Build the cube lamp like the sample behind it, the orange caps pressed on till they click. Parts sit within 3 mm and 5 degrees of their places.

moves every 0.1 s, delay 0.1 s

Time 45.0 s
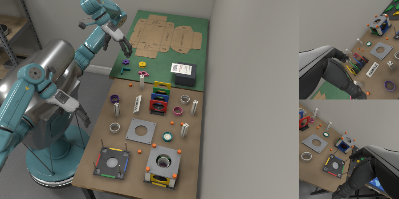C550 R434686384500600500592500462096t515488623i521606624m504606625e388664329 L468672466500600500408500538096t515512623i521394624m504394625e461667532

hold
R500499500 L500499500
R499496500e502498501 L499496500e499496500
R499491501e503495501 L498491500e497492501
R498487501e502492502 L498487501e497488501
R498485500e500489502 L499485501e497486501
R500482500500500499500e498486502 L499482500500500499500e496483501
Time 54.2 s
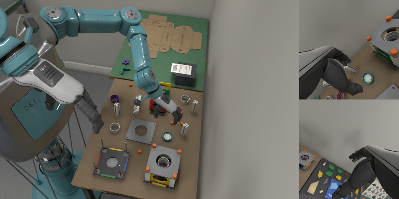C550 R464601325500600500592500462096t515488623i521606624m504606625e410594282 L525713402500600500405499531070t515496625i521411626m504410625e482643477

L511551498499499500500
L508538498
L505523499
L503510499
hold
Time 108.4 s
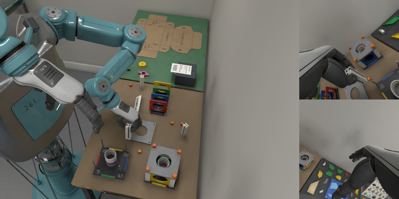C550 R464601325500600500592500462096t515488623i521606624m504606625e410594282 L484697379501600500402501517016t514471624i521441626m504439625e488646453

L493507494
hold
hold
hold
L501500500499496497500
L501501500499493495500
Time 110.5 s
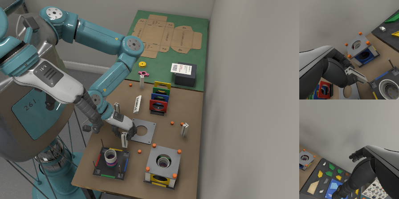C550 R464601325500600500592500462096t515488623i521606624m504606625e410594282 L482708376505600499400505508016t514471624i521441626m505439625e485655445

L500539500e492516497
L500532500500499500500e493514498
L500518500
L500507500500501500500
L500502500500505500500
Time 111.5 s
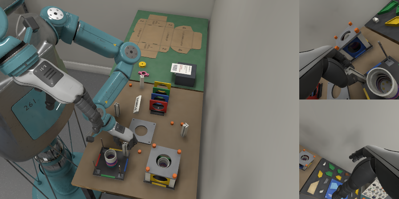C550 R464601325500600500592500462096t515488623i521606624m504606625e410594282 L482726377505600499401505513016t514471624i521441626m505440625e482661446

L500502500500497500500
L500503500500501500500
hold
hold
L500501500t501492498i500505498m500502499
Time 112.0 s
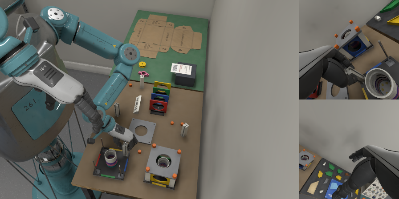C550 R464601325500600500592500462096t515488623i521606624m504606625e410594282 L482727376505600499401505510016t514471624i521441626m504439625e481662445

Lt500497500i500502500m500501500
Lt500501500i500499500m500499500
Lt500501500i500499500m500499500
Lt500502500i500498500m500498500
L500501500t500502500i500497500m500497500
Lt500505500i500493500m500494500
Lt501499500i500497500m500499500
L500494500t501503500i500493500m500495501
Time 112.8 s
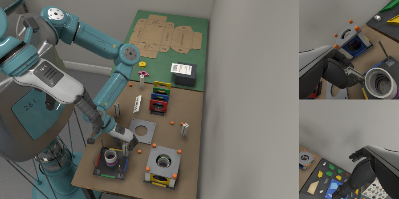C550 R464601325500600500592500462096t515488623i521606624m504606625e410594282 L482728377505600499401505510026t514476625i521435626m504434625e481662445

L500485500t501508500i500490500m500490501
L500475500500501500500t501508500e507487502
L500469502500502500500t500505500e508483504
L497474512500509500500t500501500e508482519
L493485526500518500500e505481539
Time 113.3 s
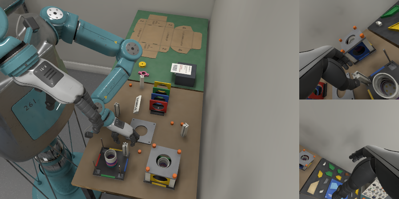C550 R464601325500600500592500462096t515488623i521606624m504606625e410594282 L482717377505600498401505513043t515482625i521425626m504424626e483658446

L490494534500526500500e500479554
L489498536501530501500e494476560
L489501534501532501500e487476561
L490502531501533501500e482475558
L491502529501533501500e479475552
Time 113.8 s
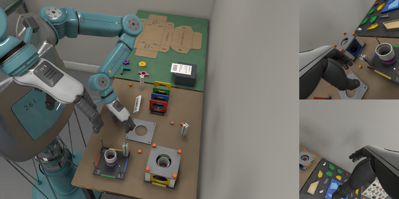C550 R464601325500600500592500462096t515488623i521606624m504606625e410594282 L477714395503600497420504560043t515482625i521424626m504424626e483646473

L491503529501533501500e477475545
L491504528501534502500e477476538
L491504528501534502500e477480531
L491503526501532501500e480484525
L492503525500530500500e490479512
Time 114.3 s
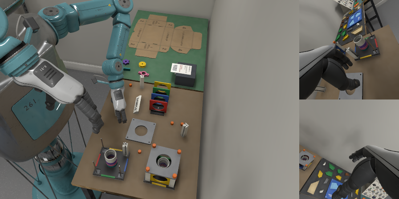C550 R464601325500600500592500462096t515488623i521606624m504606625e410594282 L472716411500600499470501595043t515482625i521424626m504424626e472634497

L493503523500527500500e499475502
L496503520501522500500e499482502
L496503518501519500500e497493504
L495503517501518500500e492501507
L493504521501520500500e487507511
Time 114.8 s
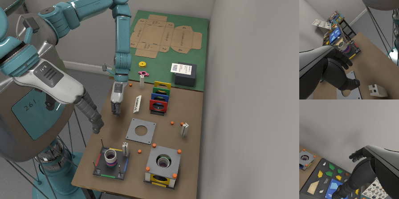C550 R464601325500600500592500462096t515488623i521606624m504606625e410594282 L470718422500600499512501599043t515482625i521424626m504424626e468625501

L491507527501523500500e482512514
L491508527500521500500
L493508519500515500500
L496506510500508500500
hold
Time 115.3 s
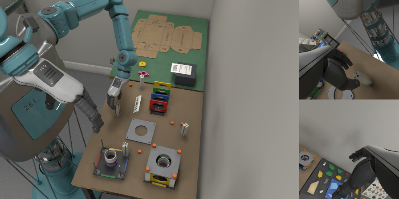C550 R464601325500600500592500462096t515488623i521606624m504606625e410594282 L466721434500600500544500590043t515482625i521424626m504424626e461630507

hold
hold
L500509500t500494500i500507500m501506500e503506497
L500517500501501500500e506509495
L500518500t500494500i500507500m500506500e507509494
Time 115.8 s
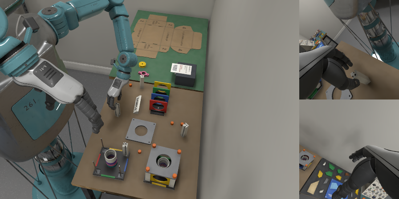C550 R464601325500600500592500462096t515488623i521606624m504606625e410594282 L466724435500600500545500589037t515479625i521428626m504427626e461631507

L500515500t500495500i500507500m500506500e505508495
L500511501t500496500i500507500m500506500e502508497
L500507500t500495500i500507500m500506500e501504499
Lt500495499i500508499m500506499e500502500
Lt500495499i500507499m500506499
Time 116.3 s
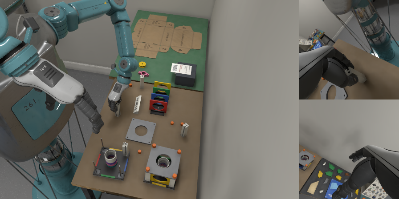C550 R464601325500600500592500462096t515488623i521606624m504606625e410594282 L466730435500600500545500589020t515472625i521439626m504436626e464635505

Lt500500499i500502500m500506500
Lt500499500i500503499m500501500
Lt501494499i500505498m500500499
Lt501489498i500507498m500500499
L500499500t501487497i500507498m500502499
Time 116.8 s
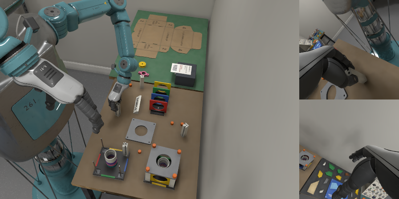C550 R464601325500600500592500462096t515488623i521606624m504606625e410594282 L466730435500600500545500589017t515473624i521442626m504440625e463635505

L500493498500499500500m500503499
L499485493i499509497m500504498e494498505
L497475480500497500500
L495468467500495500500
L494465457500493500500
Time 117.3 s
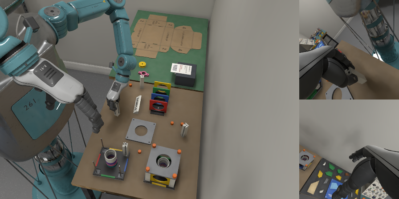C550 R464601325500600500592500462096t515488623i521606624m504606625e410593282 L465722429500600500542500591016t515471624i521441626m504440625e462634506

L493466453500492500500
L492467451500491500500
L492468450499490501500
L492470449499490501500
L492473448499490500500e532497457
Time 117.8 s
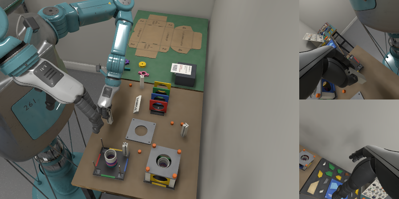C550 R464601325500600500592500462096t515488623i521606624m504606625e410593282 L460704403500600500528500596016t515471624i521442626m504440625e474632495

L492479450500492500500e530499453
L493487456500494501500e523504455
L495499471499496501500e512509470
L497507485499497500500e505510484
L499507495
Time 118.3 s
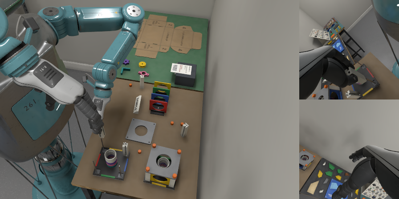C550 R464601325500600500592500462096t515488623i521606624m504606625e410594282 L456698382500600500517500599016t515471624i521442626m504440625e486633472

hold
hold
hold
L500501500500497502500
L500501499500495503500
L500502498500496502500
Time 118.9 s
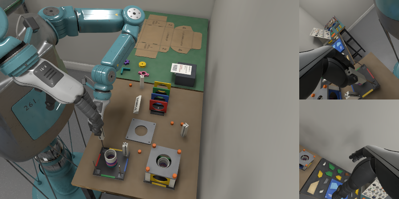C550 R464601325500600500592500462096t515488623i521606624m504606625e410594282 L456699381499600500515500599016t515471624i521442626m504440625e486635471

L500503499500498501500
L500503500
L500504500
L500506500
L500507500
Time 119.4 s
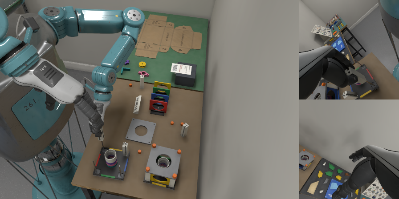C550 R464601325500600500592500462096t515488623i521606624m504606625e410594282 L456701381497600500511500599016t515471624i521442626m504440625e486637471

hold
hold
hold
L500513500500499500500
L500527500500498500500
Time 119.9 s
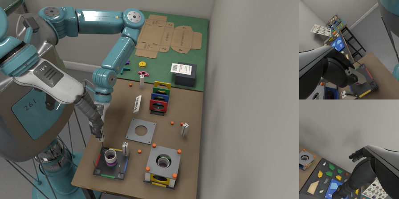C550 R464601325500600500592500462096t515488623i521606624m504606625e410594282 L456703381497600500511500599016t515471624i521442626m504440625e486638471

L500537500500497500500
L500541500500497500500t502488497m500503500
L500539500
L500532500e496516496
L500519500
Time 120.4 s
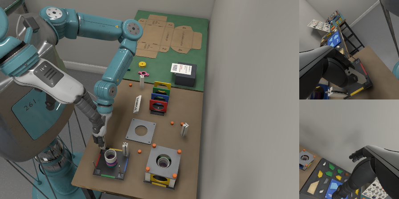C550 R464601325500600500592500462096t515488623i521606624m504606625e410594282 L456721380497600500507500600016t515471624i521442626m504440626e483651469

L500507500500501500500
L500501500500505500500
L500501501500508500500
L500502501
L500502500
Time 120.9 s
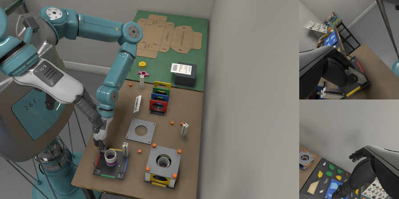C550 R464601325500600500592500462096t515488623i521606624m504606625e410594282 L456726381497600500513500599016t515471624i521442626m504440626e484651468

L499501500500497500500
L500500500500494500500
L500501500
L500503500500500500500
L500502500500502500500
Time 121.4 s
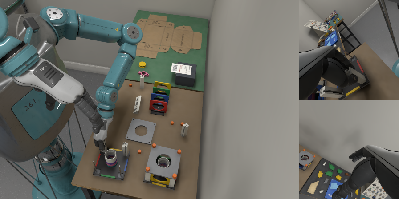C550 R464601325500600500592500462096t515488623i521606624m504606625e410594282 L456727381497600500509500600016t515471624i521442626m504440626e483653468

L500501500
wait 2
Lt501494499i500504499m500502499
L500501500t500501500i500501500m500501500
Li500499500m500499500
Lt500501500i500498500m500498500
L500501500t500502500i500498500m500497500
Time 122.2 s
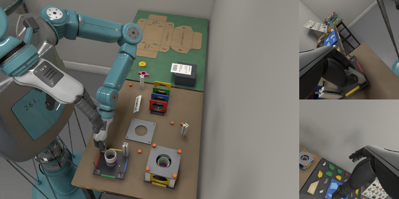C550 R464601325500600500592500462096t515488623i521606624m504606625e410594282 L456728380497600500511500599018t515473625i521441626m504440626e483652468

Lt500503500i500497500m500497500
Lt500506500i500491500m500492500
Lt500499500i500497500m500498500
L500492500t500502499i500494499m500495499
L500482500t500507499i500491499m500491499
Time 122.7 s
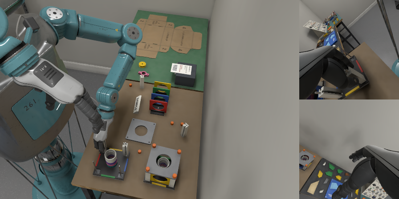C550 R464601325500600500592500462096t515488623i521606624m504606625e410594282 L456728381497600500511500599029t515477625i521433626m504433626e483653468

L501472503t500507500
L502466507t500504500
L508471523500498500500
L515481542500497500500
L518491554500497500500e476472553
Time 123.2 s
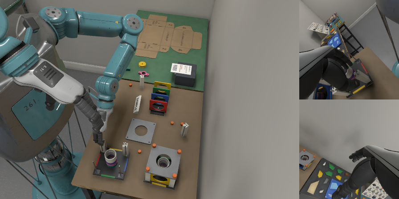C550 R464601325500600500592500462096t515488623i521606624m504606625e410594282 L457714385497600500510500600043t515482624i522425625m504424625e483644475

L519497558500496500500
L520500559501495500500
L521502560501495499500
L521504560501495499500
L521505560500494500500
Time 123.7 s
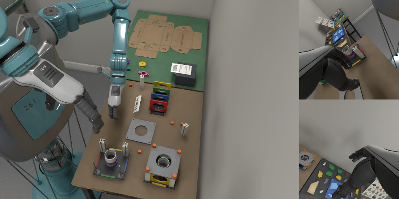C550 R464601325500600500592500462096t515488623i521606624m504606625e410594282 L469712415498600500502500600043t515482624i522425625m504424625e466632503

L521506560500494500500
L520507560501495499500
L520507560501495499500
L521506559501495499500
L521507559501495499500
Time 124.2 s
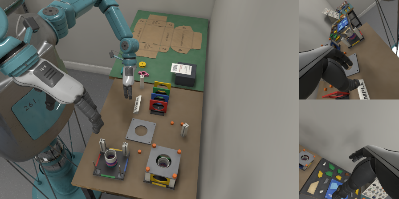C550 R464601325500600500592500462096t515488623i521606624m504606625e410594282 L482715447499600499491501600043t515482624i522425625m504424625e443629518

L520508559501496500500
L519509557500496500500
L518510552500497499500
L515509539501498499500
L509508524
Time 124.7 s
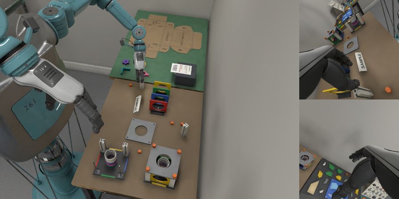C550 R464601325500600500592500462096t515488623i521606624m504606625e410594282 L493719478500600499483501598043t515482624i522425625m504424625e438629519

L504505512
hold
hold
hold
L501509500t500499500i500501500m500501500
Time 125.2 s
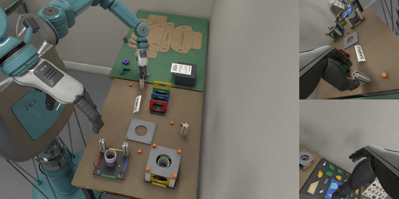C550 R464601325500600500592500462096t515488623i521606624m504606625e410594282 L496722484500600500482500598043t515482624i522425625m504424625e441630519

L501517500t500495500i500504500m500505500
L501519500
L500516499i500505500m500505500
L499511499t500497500i500504500m500505500
L500507500t500497500i500504500m500504500
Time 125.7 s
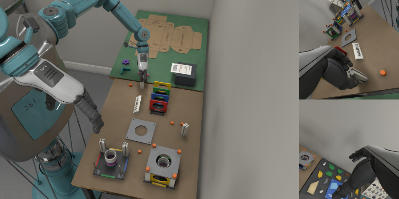C550 R464601325500600500592500462096t515488623i521606624m504606625e410594282 L496729484500600500482500598034t515478624i521429625m504429625e446631516

Lt500497500i500504500m500504500
Lt500497500i500504500m500505500
Lt500497500i500504500
Lt500497500i500505500m500505500
Lt500496500i500505500m500505500
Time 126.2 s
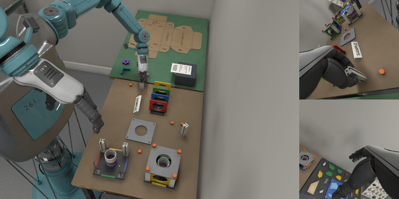C550 R464601325500600500592500462096t515488623i521606624m504606625e410594282 L496730484500600500482500598023t515474624i521435625m504436625e447631516

Lt500496500i500505500m500505500
Lt500501500i500505500m500505500
Lt500498499i500501499m500500499
Lt501493498i499503498m500500499
Lt501487497i499504498m500501499
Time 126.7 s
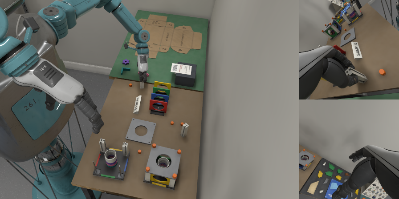C550 R464601325500600500592500462096t515488623i521606624m504606625e410594282 L496730484500600500482500598018t515474624i522441625m504441625e447631516

hold
Lt500490498i500506499m501503499
Li500507498m501504498
L499499499500501500500t500492498
L498493496500502500500t501491498
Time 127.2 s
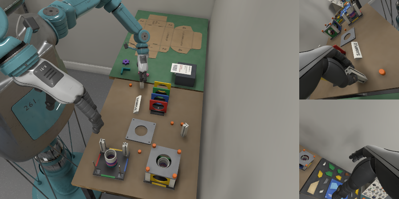C550 R464601325500600500592500462096t515488623i521606624m504606625e410594282 L496730484500600500482500598016t515470624i521440625m504439625e447631516

L497486489500503500500
L492482473500507500500
L487480457499513500500
L484479447499518500500
L483480443500521500500
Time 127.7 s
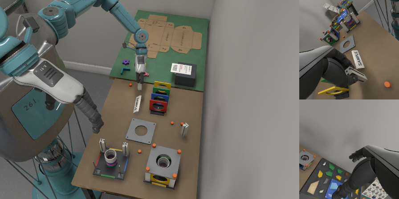C550 R464601325500600500592500462096t515488623i521606624m504606625e410594282 L492723473500600500494500600016t515471624i521440625m504440625e444630517

L483481442500524500500
L483482442500526501500
L482483442500528501500
L482484441499529500500
L482484441499530500500
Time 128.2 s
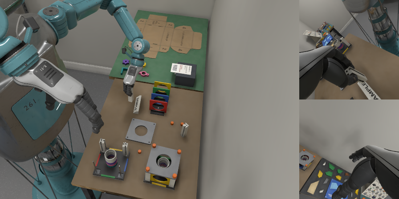C550 R464601325500600500592500462096t515488623i521606624m504606625e410594282 L482713443500600501538499592016t515471624i521440625m504440625e456630511

L482484441500531500500
L483484441500531500500
L483485441500531501500e547499440
L482485441499531501500e542496433
L482486441499530500500
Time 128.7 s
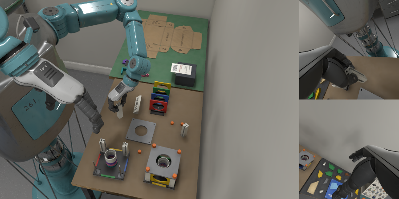C550 R464601325500600500592500462096t515488623i521606624m504606625e410594282 L471705411500600501582500557016t515471624i521440625m504440625e480631486

L482487441499528500500
L482488440500526500500
L482489440500525500500e508500421
L481490440499522500500e500498422
L482494443499518500500e492501428
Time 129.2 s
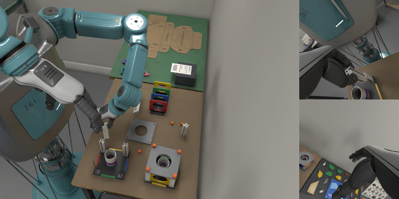C550 R464601325500600500592500462096t515488623i521606624m504606625e410593282 L460698380500600501600500508016t515471624i521440625m504440625e490631445

L484500450499515500500e487505438
L489505465499510499500
L494509481499505499500
L498506493
L500502499500501500500
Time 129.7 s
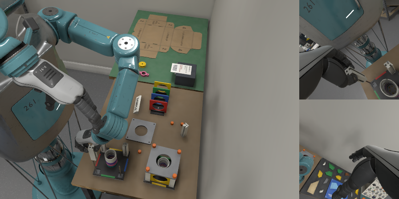C550 R464601325500600500592500462096t515488623i521606624m504606625e410594282 L452698357500600500599500484016t515471624i521440625m504440625e484633418

L500501500500500500500
hold
hold
L499501500500501499500
L498503500
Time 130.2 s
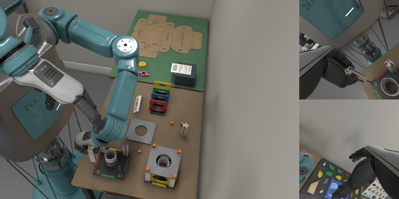C550 R464601325500600500592500462096t515488623i521606624m504606625e410594282 L452699357500600500599500484016t515471624i521440625m504440625e484634417

L498504500
L499504500
L500505500
L500507500
Lt502490497i500505498m500503499
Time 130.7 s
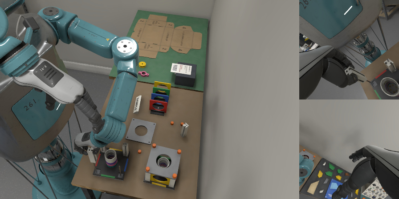C550 R464601325500600500592500462096t515488623i521606624m504606625e410594282 L452701357501600500599499483016t515471624i521440625m504440625e483635416

hold
hold
L500513500500499500500
L501527500500498500500
L500537500500497500500e495519497
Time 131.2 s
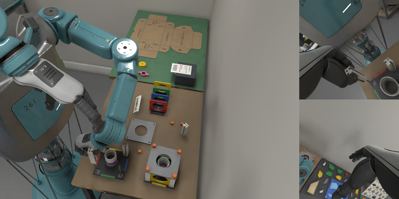C550 R464601325500600500592500462096t515488623i521606624m504606625e410594282 L452704357501600500599499483016t516470624i522440625m504440625e483637416

L500541500500497500500e493520495
L500538500
L500532500
L500520501500501499500
L500508500500502499500
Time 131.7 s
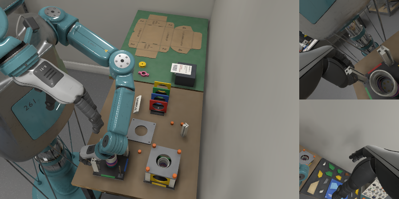C550 R464601325500600500592500462096t515488623i521606624m504606625e410594282 L452724357500600500599500487016t516470624i522440625m504440625e479648414

L500502500500505500500
L500500501500507500500
L500501501500505500500
L500501500500501500500
L500501500500497500500
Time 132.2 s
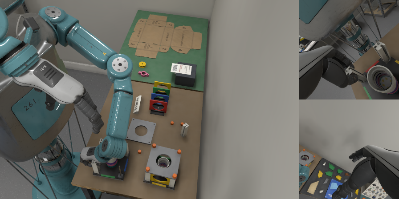C550 R464601325500600500592500462096t515488623i521606624m504606625e410594282 L452726357501600500598499479016t516470624i522440625m504440625e477649412

L500501501500494500500
L500503501t500491498
L500504500500500500500
L500504500
L500502500500501500500
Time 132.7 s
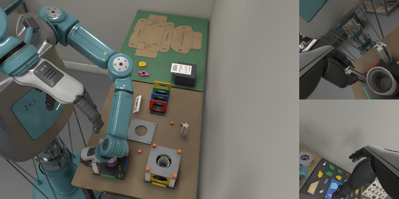C550 R464601325500600500592500462096t515488623i521606624m504606625e410594282 L452727357501600500599499484016t515471624i522440625m504440625e478650413

hold
hold
L500502501t500495499i500503500m500501500
L500503501t500501500i500501500m500501500
Li500499500m500499500
Lt500501500i500498500m500498500
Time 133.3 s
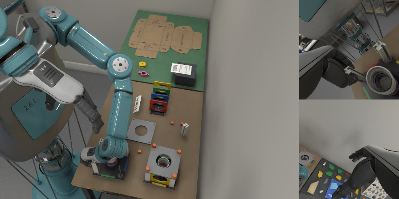C550 R464601325500600500592500462096t515488623i521606624m504606625e410594282 L452727357501600500598499483017t515472624i522440625m504440625e477650413

Lt500502500i500497500m500497500
Lt500503500i500497500m500497500
Lt500504500i500494500m500493500
Lt500499500i499498500m500497500
L500493500t500504500i499493500m500493500
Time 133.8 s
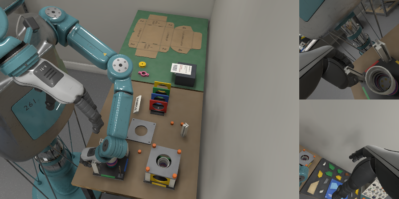C550 R464601325500600500592500462096t515488623i521606624m504606625e410594282 L452728357501600500598499483025t515475624i522435625m504435625e477651413

L500484500t500507500i500491500m500491500
L503472501500498500500e510479505
L506462502500495500500i500495500e513474510
L518463510500488500500
L534472519501480500500
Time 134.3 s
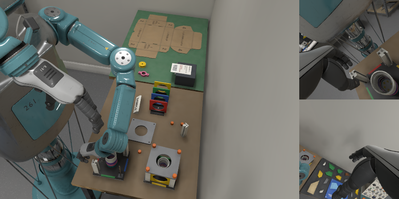C550 R464601325500600500592500462096t515488623i521606624m504606625e410594282 L453717358501600500599499486042t515482624i521425625m504424625e481643416

L546483525500473501500
L549491527500469501500e511491552
L547496527500467500500e508492547
L545499524500466500500e503494546
L542501523500466500500e500497541
